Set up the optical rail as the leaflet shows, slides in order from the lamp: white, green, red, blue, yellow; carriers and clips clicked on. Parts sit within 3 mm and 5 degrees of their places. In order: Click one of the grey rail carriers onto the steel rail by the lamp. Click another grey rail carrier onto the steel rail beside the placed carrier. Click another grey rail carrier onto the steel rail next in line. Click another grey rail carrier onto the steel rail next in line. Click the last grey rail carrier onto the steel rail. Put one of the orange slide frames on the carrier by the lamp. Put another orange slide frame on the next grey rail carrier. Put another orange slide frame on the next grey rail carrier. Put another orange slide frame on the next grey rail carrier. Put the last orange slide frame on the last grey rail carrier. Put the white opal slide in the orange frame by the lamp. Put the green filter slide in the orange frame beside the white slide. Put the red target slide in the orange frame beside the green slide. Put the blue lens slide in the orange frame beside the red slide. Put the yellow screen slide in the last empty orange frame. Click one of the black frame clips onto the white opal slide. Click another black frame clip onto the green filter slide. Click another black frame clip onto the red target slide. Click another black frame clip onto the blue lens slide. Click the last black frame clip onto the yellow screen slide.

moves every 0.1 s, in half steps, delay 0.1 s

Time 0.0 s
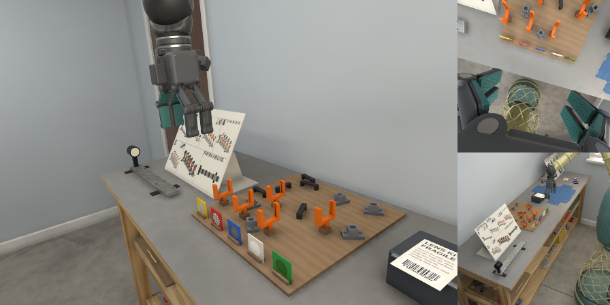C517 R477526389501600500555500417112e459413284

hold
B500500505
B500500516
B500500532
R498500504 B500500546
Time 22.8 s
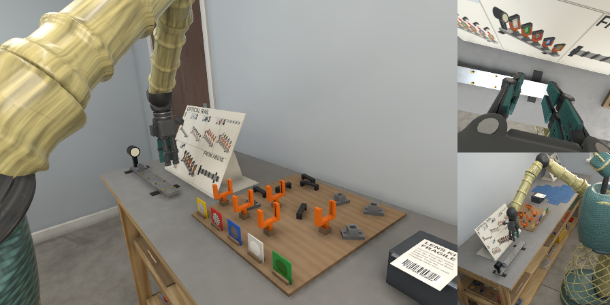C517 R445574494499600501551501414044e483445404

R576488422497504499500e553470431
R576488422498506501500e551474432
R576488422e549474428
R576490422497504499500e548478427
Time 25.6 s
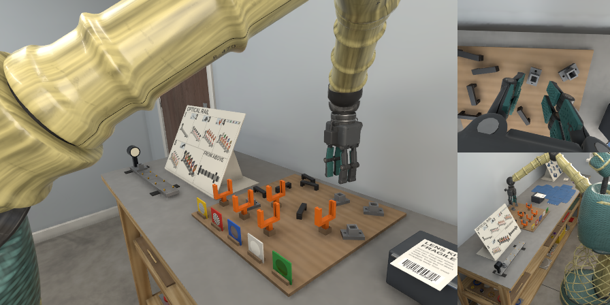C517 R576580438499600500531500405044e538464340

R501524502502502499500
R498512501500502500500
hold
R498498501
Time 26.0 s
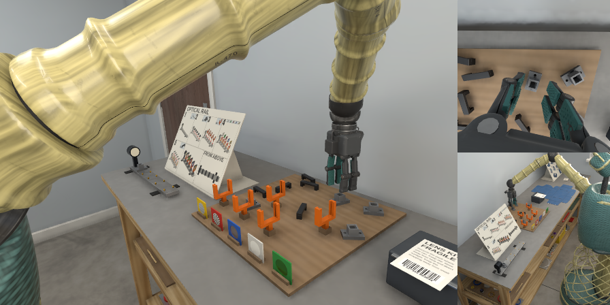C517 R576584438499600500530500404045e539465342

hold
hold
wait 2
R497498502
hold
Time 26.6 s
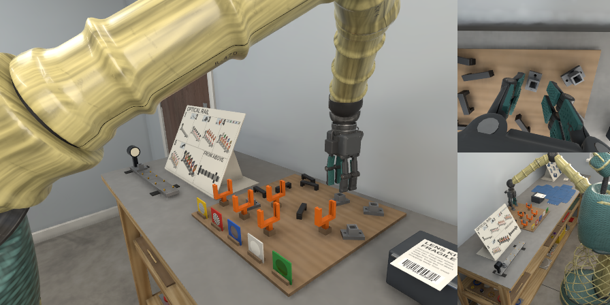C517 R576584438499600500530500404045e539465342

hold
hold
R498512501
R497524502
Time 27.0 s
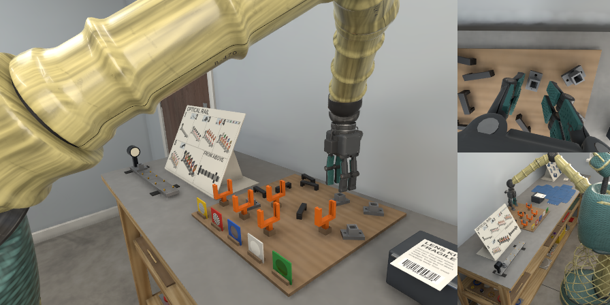C517 R576584438499600500530500404044e539466342

R497534502
R498536501
R497528499
R497518499e504510500
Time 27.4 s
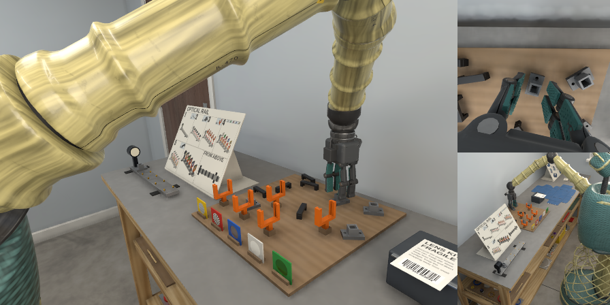C517 R576591439499600500530500404044e540468345

R498508501501500497500e503506498
hold
hold
R497498499500500500460
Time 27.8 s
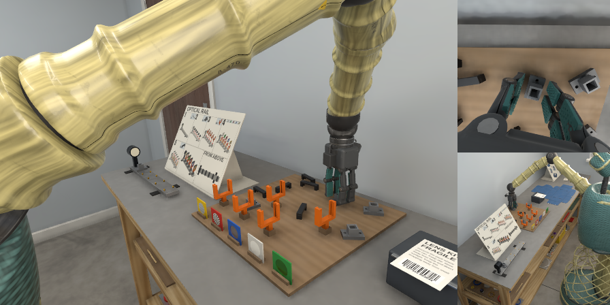C517 R576593439500600500530500404044e540469345

R499498498500500500460
R500498500500500500460
hold
hold
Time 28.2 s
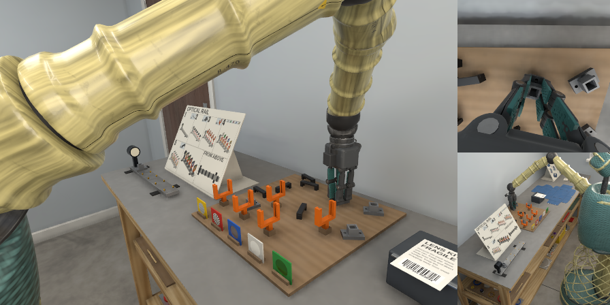C517 R576593439500600500530500404021e540469345

hold
R497480499
R497458499
R494438501500498500500
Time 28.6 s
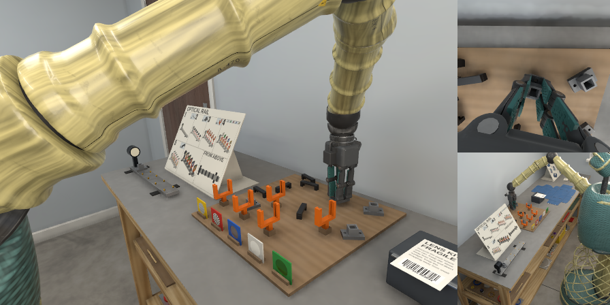C517 R576589439500600500530500404021e539467344

R488422502e487466477
R470412503498496501500e482458473
R452412504498496501500e477452476
R429426508500496500500e474448483
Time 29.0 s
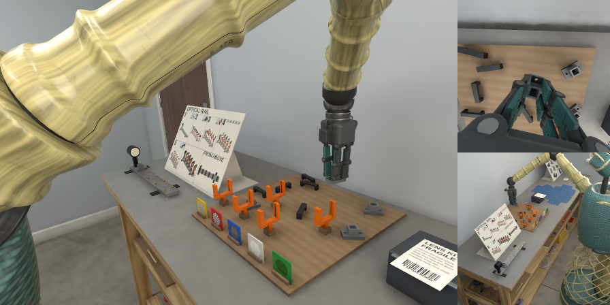C517 R570571439500600500532500405021e535458338

R409444510500496500500e472452491
R398468510498496501500e472458500
R393486510498496501500e474464508
R393500510498496501500e475468517
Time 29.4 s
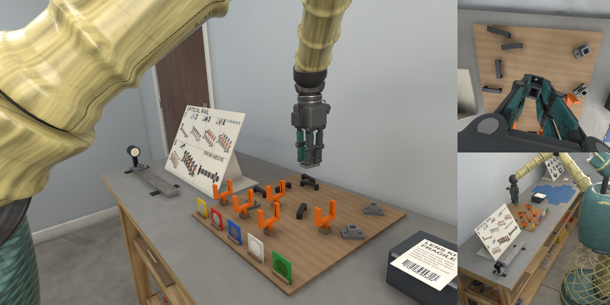C517 R548563441501600500535500406021e529448338

R390506509499496503500e473472522
R389508510501494502500e473474525
R390508509e472474527
R392510508500496500500e470476533
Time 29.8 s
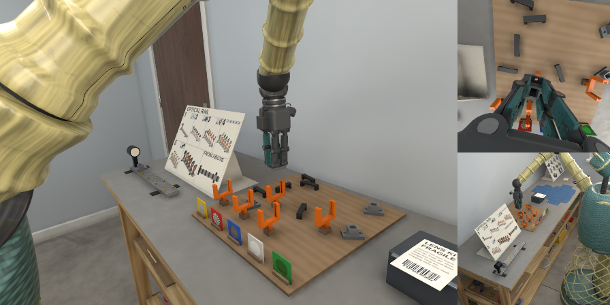C517 R525565443501600500538500407021e523441343

R391510511499496503500e468476537
R391510511499496503500e466478542
R392510513501496502500e465478543
R394510519501496502500e462482551
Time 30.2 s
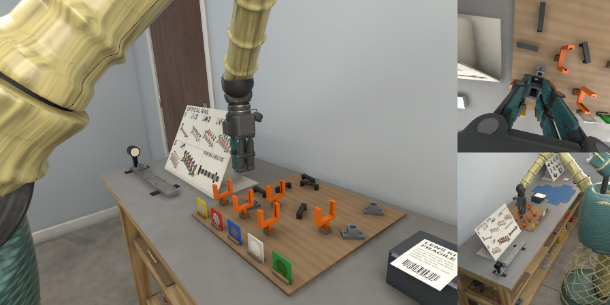C517 R501567446500600500541500409021e514435353

R397510524500496500500e459486558
R397510533500496500500e456490564
R400510543501496502500
R406510549501494502500
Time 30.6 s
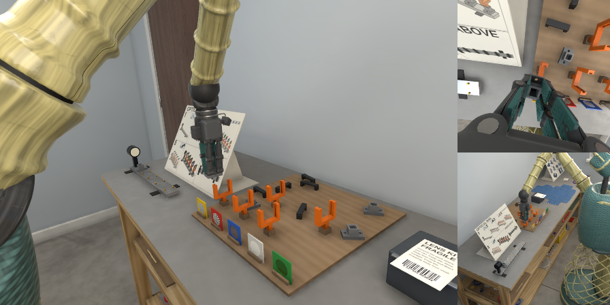C517 R478570453501600500544500410021e504432367

R410510556e455506574
R413510566501496502500e457514575
R420512571501496502500e456520573
R426512577501496502500e455524574
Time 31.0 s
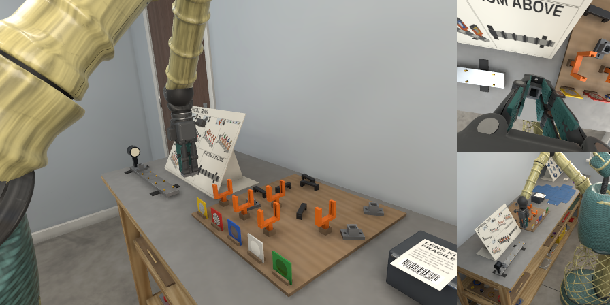C517 R459572467500600500547500412021e493435384

R429510582500496500500e455528574
R432508582500496500500e457530570
R433510584503496501500e454534570
R435510583503496501500e454534565
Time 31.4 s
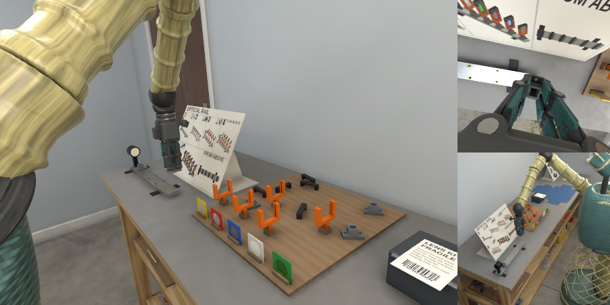C517 R444574485500600499549499413021e483441400

R435510583503496501500e452538564
R434510586503494501500e451542563
R436510585e450544561
R433510584502496499500e447548560
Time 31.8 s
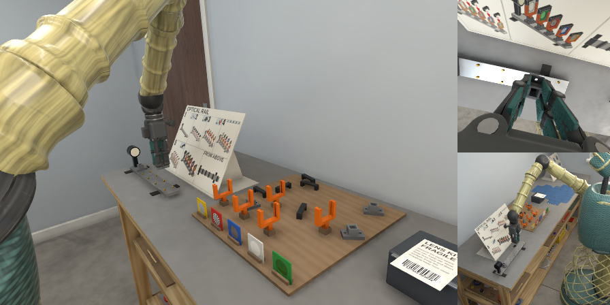C517 R429577504500600499552500415021e472451415

R435512583502496499500
R437514580502496499500
R443514574503496501500
R452514562503496501500e460548539
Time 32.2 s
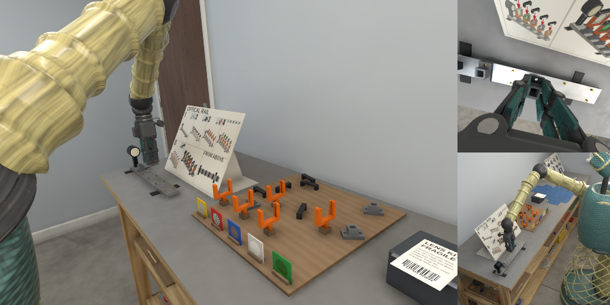C517 R415579521500600499555499417021e459462427

R465514548502496499500e471542530
R480514530502496499500e481528520
R490510515e490516510
R496506505e498508504
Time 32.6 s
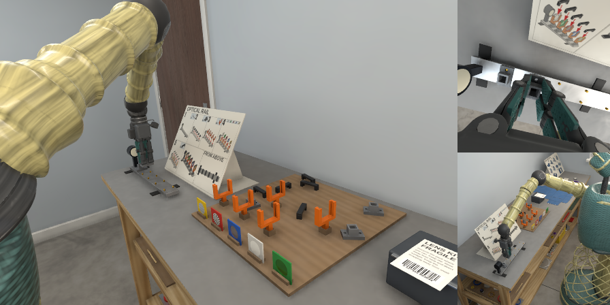C517 R409583528500600500557500418021e454469432

Re498502501
hold
R500500500
hold
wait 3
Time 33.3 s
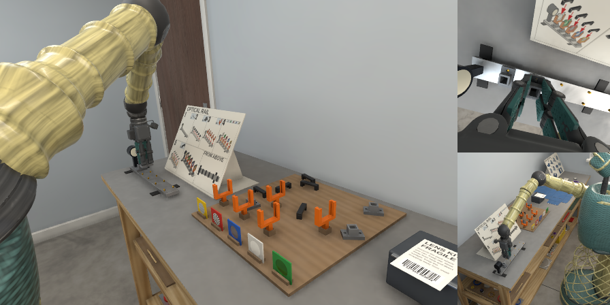C517 R409583528500600500557500418021e454470432

R502500499
hold
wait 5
R496512493501500502500
R491524489
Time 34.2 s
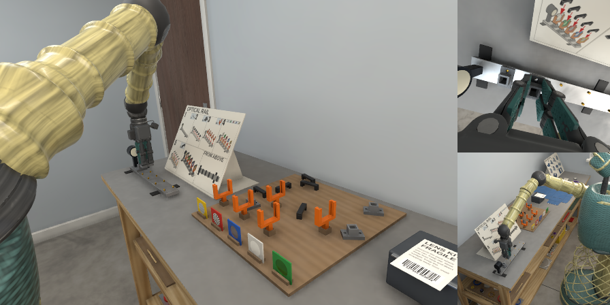C517 R409583528500600500557500418021e454470432

R493526492
R497520499
R500516500
R499514498
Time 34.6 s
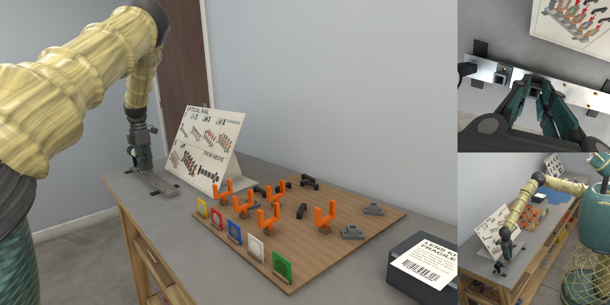C517 R408588527500600500557501418021e454471433

R499512498
R500514500
R500518500
R500522500
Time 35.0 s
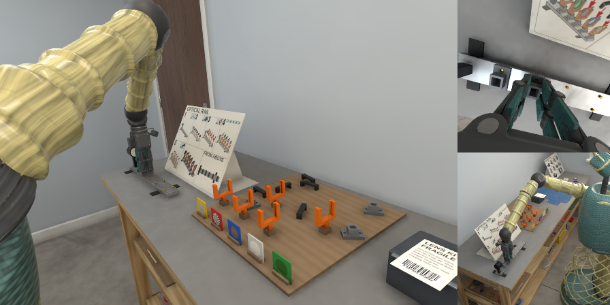C517 R408591527500600500557501418021e453473433

R500522500
hold
hold
R502508499
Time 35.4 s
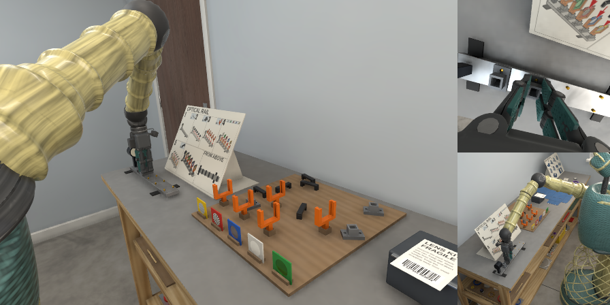C517 R408591527500600501557501418021e453473433

R502496499
R502494499
hold
R500492500
hold
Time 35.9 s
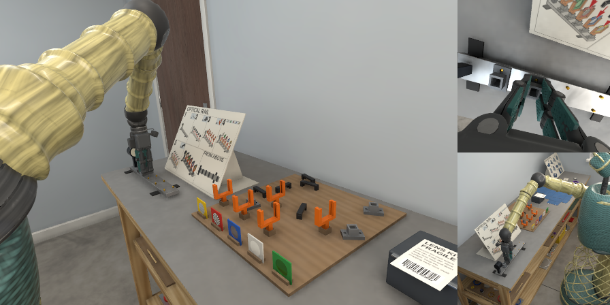C517 R408591527500600501557501418021e453472433

R500494500
R502496499
R502498499500500500514
hold
R500500500
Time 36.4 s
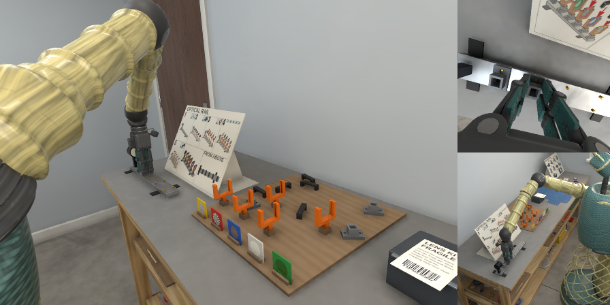C517 R408591527500600501557501418036e453472433

hold
hold
hold
hold
R499480498e509492495
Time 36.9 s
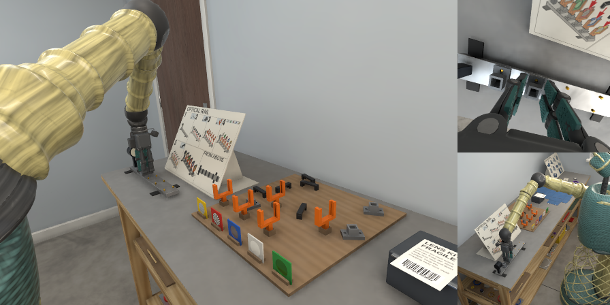C517 R408591527500600501557501418036e453472433

R501460497500500500508
R511442487500504500500
R522434474498508501500
R540436452500510500500e539436455
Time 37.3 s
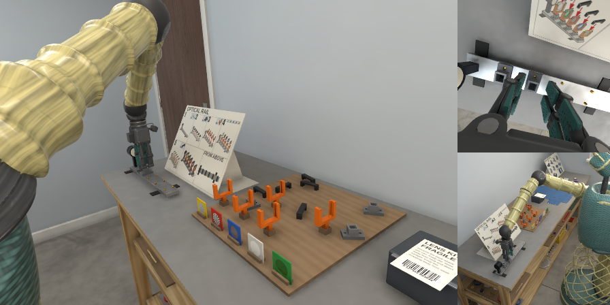C517 R410582525500600501556501417043e456464429

R555450432500512500500e551432444
R567466420498512501500e555436439
R570480417498512501500e555442439
R569492415497514499500e551450441
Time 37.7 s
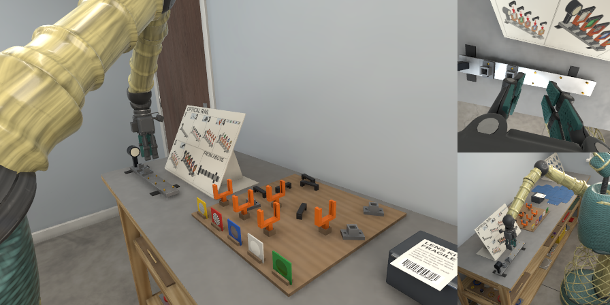C517 R422572510499600501548501412043e468449415

R569496415497514499500e550456442
R571498414497512499500e548458438
R571500414500512500500e545462438
R569500415500514500500e543464439
